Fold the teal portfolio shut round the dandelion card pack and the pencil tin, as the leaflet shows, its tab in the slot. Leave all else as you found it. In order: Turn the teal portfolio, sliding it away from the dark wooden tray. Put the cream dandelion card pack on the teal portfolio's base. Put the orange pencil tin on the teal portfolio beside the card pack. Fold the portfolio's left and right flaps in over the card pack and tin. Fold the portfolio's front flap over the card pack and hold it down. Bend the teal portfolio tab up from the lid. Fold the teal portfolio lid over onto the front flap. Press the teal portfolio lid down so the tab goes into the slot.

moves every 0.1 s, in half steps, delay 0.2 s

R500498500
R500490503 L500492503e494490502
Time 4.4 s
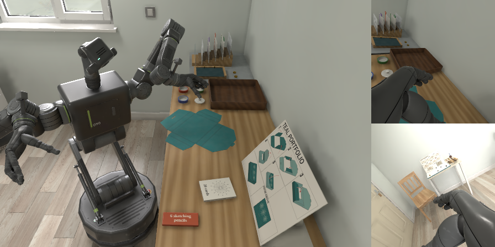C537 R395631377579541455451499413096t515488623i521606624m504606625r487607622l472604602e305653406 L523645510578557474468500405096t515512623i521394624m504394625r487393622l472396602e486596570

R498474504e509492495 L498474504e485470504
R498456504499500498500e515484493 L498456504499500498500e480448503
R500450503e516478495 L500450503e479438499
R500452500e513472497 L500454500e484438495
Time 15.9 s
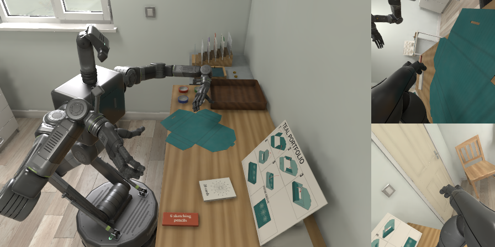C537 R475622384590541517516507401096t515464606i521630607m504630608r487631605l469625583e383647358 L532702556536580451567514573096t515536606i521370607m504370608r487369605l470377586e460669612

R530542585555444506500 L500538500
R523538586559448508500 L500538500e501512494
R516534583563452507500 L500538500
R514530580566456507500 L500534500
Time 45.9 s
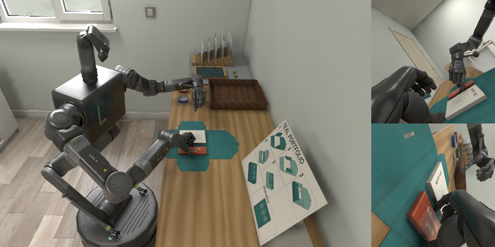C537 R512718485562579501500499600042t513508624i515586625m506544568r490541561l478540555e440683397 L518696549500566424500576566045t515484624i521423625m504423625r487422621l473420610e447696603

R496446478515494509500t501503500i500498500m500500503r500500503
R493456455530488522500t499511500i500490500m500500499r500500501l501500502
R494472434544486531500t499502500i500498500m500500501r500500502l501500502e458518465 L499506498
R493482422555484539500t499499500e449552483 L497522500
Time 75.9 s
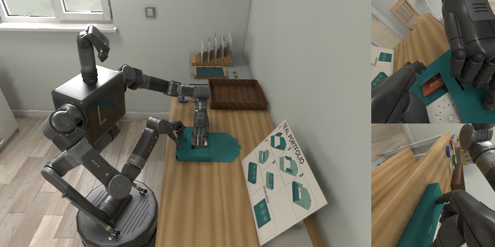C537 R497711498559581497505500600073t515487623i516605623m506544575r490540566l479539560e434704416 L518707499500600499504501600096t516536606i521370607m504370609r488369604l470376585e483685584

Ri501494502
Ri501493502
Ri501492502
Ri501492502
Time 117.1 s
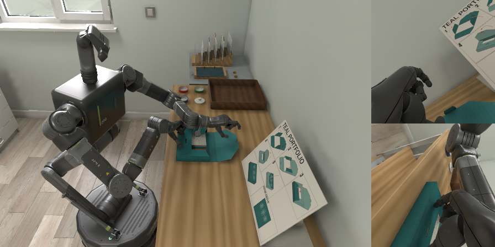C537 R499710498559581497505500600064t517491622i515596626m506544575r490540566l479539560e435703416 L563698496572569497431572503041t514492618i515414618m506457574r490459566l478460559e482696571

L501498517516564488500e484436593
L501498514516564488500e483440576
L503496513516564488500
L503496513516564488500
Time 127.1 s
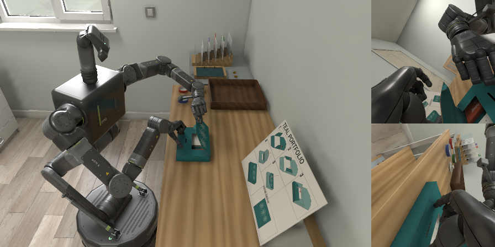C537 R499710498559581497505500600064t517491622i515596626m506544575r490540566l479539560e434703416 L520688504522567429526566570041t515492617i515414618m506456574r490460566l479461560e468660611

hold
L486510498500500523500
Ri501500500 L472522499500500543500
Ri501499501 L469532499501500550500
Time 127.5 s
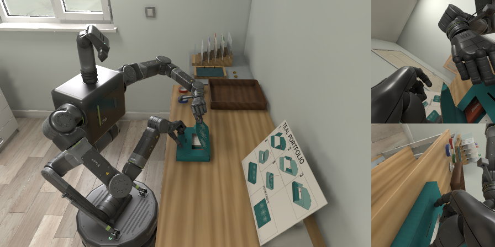C537 R499710498559581497505500600064t517491622i516598625m506544575r490540566l479539560e435703416 L520688504522567429525567570041t515492617i515414618m506456574r490460566l479461560e468660611

Ri501498501 L473536501502500542500t501501500
L477536500501502527500
Ri501498500 L479532499
L483526498500500503500
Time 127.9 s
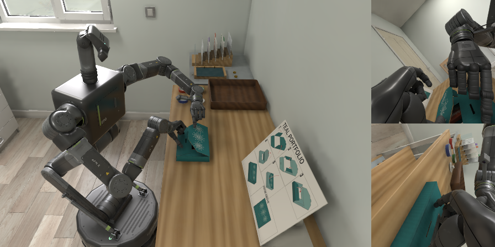C537 R499710498559581497505500600064t517491622i516597626m506544575r490540566l479539560e435703416 L514695504500571429504571571041t515492617i515414618m506456574r490460566l479461560e468661610

Ri501498501 L489520499
Ri501497501 L494510499
hold
hold
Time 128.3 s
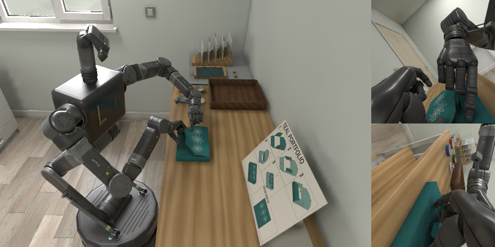C537 R499710498559581497505500600064t517491622i515597626m506544575r490540566l479539560e435703416 L511700504498570429502571570041t515492617i515414618m506456574r490460566l479461560e467663610

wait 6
Ri501497501
Lt500500499
hold
hold
Ri501498500 Lt499501500
hold
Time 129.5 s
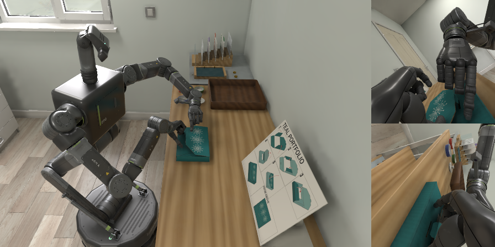C537 R499710498559581497505500600064t517491622i515596626m506544575r490540566l479539560e434703416 L511700505498570429502571570041t515492617i515414618m506456574r490460566l479461560e467663610

Ri501499500 Lt499501501
hold
Lt500501501
hold
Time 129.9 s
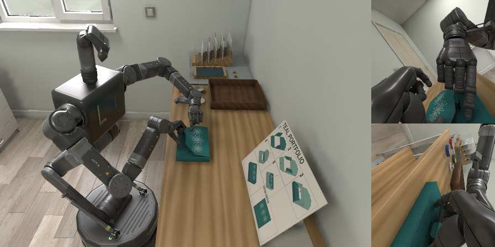C537 R499710498559581497505500600064t517491622i516597626m506544575r490540566l479539560e434703416 L511700505498570429502571570041t515492617i515414618m506456574r490460566l479461560e467663610

Ri501498501
hold
hold
hold
hold
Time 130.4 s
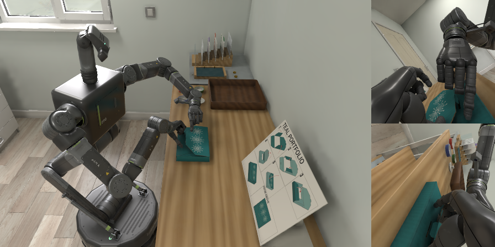C537 R499710498559581497505500600064t517491622i515597626m506544575r490540566l479539560e434703416 L511700505498570429502571570041t515492618i515414618m506456574r490460566l479461560e467663610

Ri501499500
Ri501500500
hold
Ri501500500
Ri501501500
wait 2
Lt500500499
Ri501501499
Ri501502499
R494502499
R490500497 Lt501500500
Ri501500500
hold
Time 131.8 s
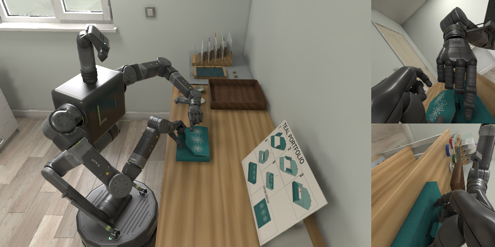C537 R499710498559581497505500600064t517491622i516598625m506544575r490540566l479539560e434703416 L511700505498570429502571570041t515492617i515414618m506456574r490460566l479461560e467663610

Ri500498501
Ri500497501
Ri500496501
hold
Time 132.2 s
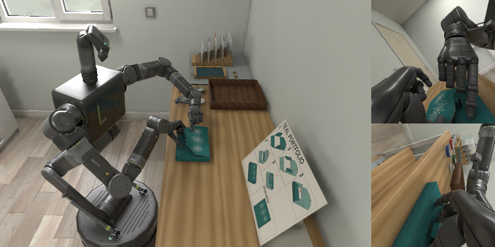C537 R498710498559581497505500600064t517491622i516598625m506544575r490540566l479539560e434703416 L511700505498570429502571570040t515491617i515414618m506456574r490460566l479461560e467663610

hold
Ri501497501
Lt500500501
Ri501497501
Lt499500500
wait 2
Ri501498500 Lt500501500
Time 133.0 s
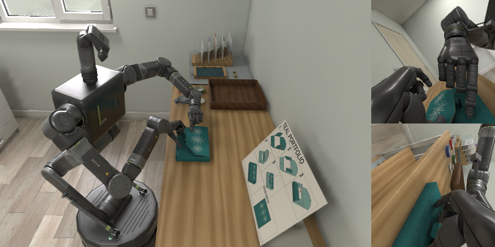C537 R498710498559581497505500600063t517491622i515596626m506544575r490540566l479539560e434703416 L511700505498570429502571570040t515491617i515414618m506456574r490460566l479461560e467663610

hold
Ri501499500
hold
hold
hold
Ri501498501 Lt500502500
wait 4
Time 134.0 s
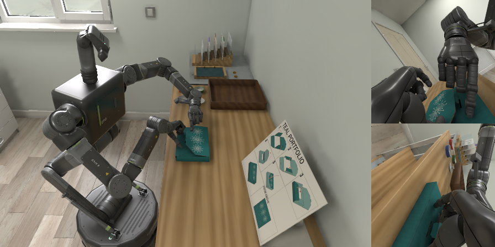C537 R498710498559581497505500600063t517491622i515596626m506544575r490540566l479539560e434703416 L511700505498570429502571570041t515492617i515414618m506456574r490460566l479461560e467663610

Ri501499500
Ri501500500 Lt501500500
hold
Ri501500500
Ri501501500
R497502500
Lt500499500
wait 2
Ri501502499
L499500498t499501500
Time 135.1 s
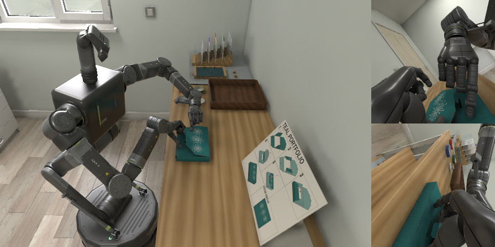C537 R498710498559581497505500600063t517491622i515596626m506544575r490540566l479539560e434703416 L511700505498570429502571570040t515491617i515414618m506456574r490460566l479461560e467663610

L498504497
L498510497
L497512500
Ri501500500 L497512500t500501500
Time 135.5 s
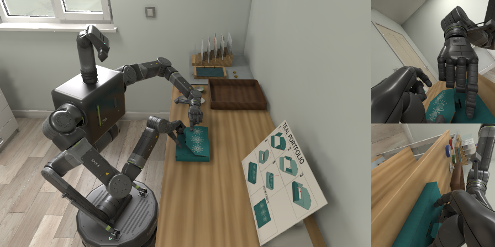C537 R498710498559581497505500600064t517491622i516597625m506544575r490540566l479539560e434703416 L511701504498570429502571570040t515491617i515414618m506456574r490460566l479461560e467663610

Ri501499501 L497512500
Ri501498501 L499512498
hold
Ri501498500
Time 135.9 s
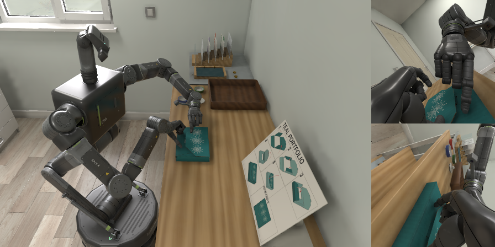C537 R498710498559581497505500600064t517491622i516597625m506544575r490540566l479539560e434703416 L510703505498570429502571570040t515491617i515414618m506456574r490460566l479461560e467664610

L498502497
Lt500503500
Ri501498501
Ri501497501 L498502497500500500500t501503500
hold
Ri501496501 L499500498t501503500
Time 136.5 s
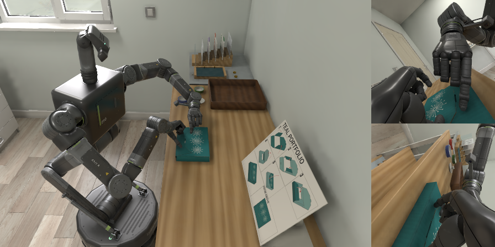C537 R498710498559581497505500600064t517491622i516597626m506544575r490540566l479539560e434703416 L510704505498571429502571571039t514490616i515414618m506456574r490460566l479461560e467665610

R498502497
hold
Lt501504500
hold
Ri501498500
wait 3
Lt501503499
Ri501497501
Lt501504499
hold
Lt501505500
Ri501497501
L499502498t501505500
hold
Lt501506499
Ri501498500 Lt500506499
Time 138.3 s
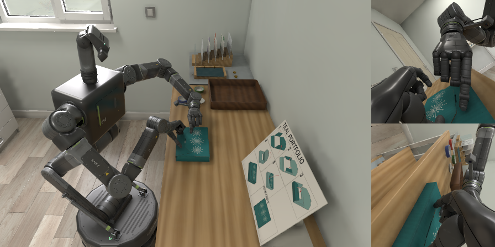C537 R498710498559581497505500600063t517491622i516595626m506544575r490540566l479539560e434703416 L510704504498571429502571571041t515491615i515414618m506456574r490460566l479461560e467665610

Ri501499500
Lt500506499
hold
Ri501499500 Lt500507499
Lt500507499
Lt500508499
hold
hold
Lt500507499
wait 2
Ri501498501
hold
Ri501497501
R496492495 L501492504t500509501i500497505
R493470490500498500500i500498500 L500468510t502517506i500494507
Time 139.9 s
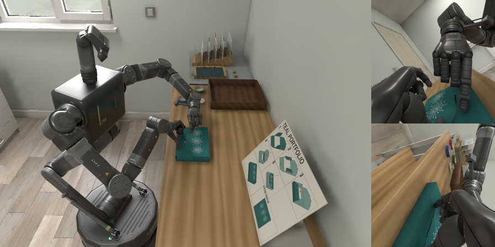C537 R498710498559581497505500600063t517491622i516596626m506544575r490540566l479539560e434703416 L510704504498571429502571571043t515494614i515414618m506456574r490460566l479461560e467665610

R487450480t500499501i500502500 L497450520499500496500t499521505i500486506
R480444460500496500500t497497501i499510498 L493444533500500490500t502514505i500488502
R472454438i499511497e493488458 L487452548499500483500t500505503i501488499
R470460422t498498500 L481460560499500473500t501498503
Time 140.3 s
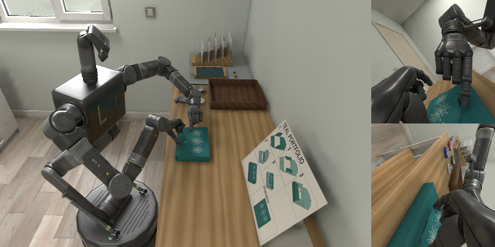C537 R497705496559581498504500600063t518491623i516594626m506544575r490540566l479539560e435702415 L511699507499571429503571571062t516509620i515406625m506456574r490460566l479461560e466661612

R467464412 L476466571499500466500t499497502i500496499
R466464407i500504499 L476468574499502466500
R465466408 L477470575499502466500
R465466408 L479470574499500466500
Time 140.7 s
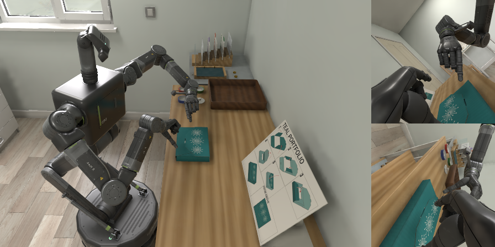C537 R491696482559581499503500600069t516488623i515601625m506544575r490540566l479539560e432699403 L508691519511570429515569571072t516513623i516395624m506456574r490460566l479461560e458643617

R471472424 L482474562500500470500
R484484457 L488486534
hold
hold
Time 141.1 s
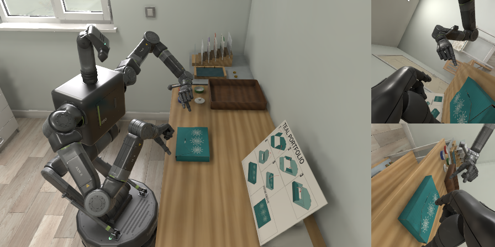C537 R484690464559581499503500600071t516488623i515604624m506544575r490540566l479539560e423695390 L504685533527565429530565570071t515512623i515396624m506456574r490460566l479461560e449626619

L500500497500500500500
hold
hold
hold
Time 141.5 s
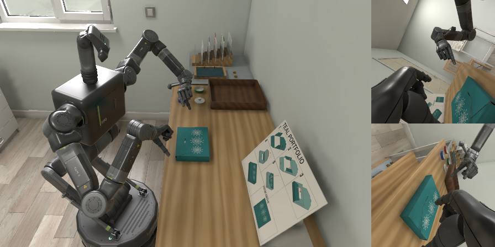C537 R484690463559581498503500600071t516488623i515604624m506544575r490540566l479539560e423695388 L504684535528564429532564570071t515512623i515396624m506456574r490460566l479461560e448625619

hold
R502500499 L500500497
L500502497
R500500497
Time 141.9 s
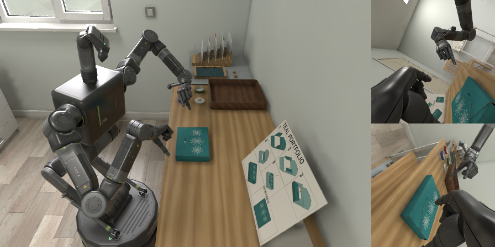C537 R484690463559581498503500600071t516488623i515604624m506544575r490540566l479539560e423695388 L504684535528564429532564570071t515512623i515396624m506456574r490460566l479461560e448625619

hold
hold
hold
hold
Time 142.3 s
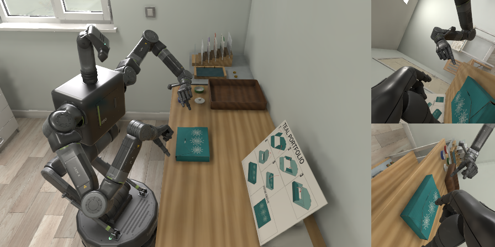C537 R484690462559581498503500600071t516488623i515604624m506544575r490540566l479539560e422695388 L504685535528564429532564570071t515512623i515396624m506456574r490460566l479461560e448625619

hold
hold
hold
hold
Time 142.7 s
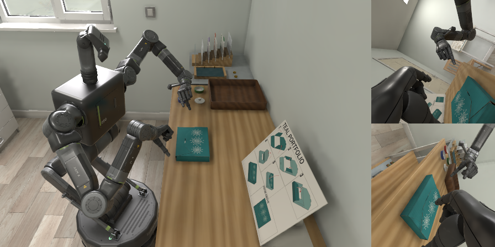C537 R484690462559581498503500600071t516488623i515604624m506544575r490540566l479539560e422695388 L504685535528564429532564570071t515512623i515396624m506456574r490460566l479461560e448625619

hold
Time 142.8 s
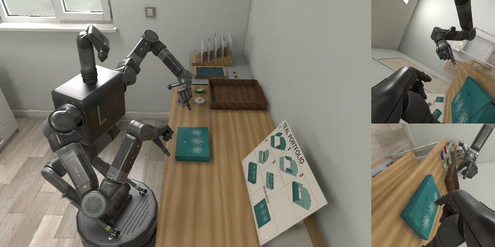C537 R484690462559581498503500600071t516488623i515604624m506544575r490540566l479539560e422695388 L504685535528564429532564570071t515512623i515396624m506456574r490460566l479461560e448625619

hold
hold
hold
hold
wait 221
done
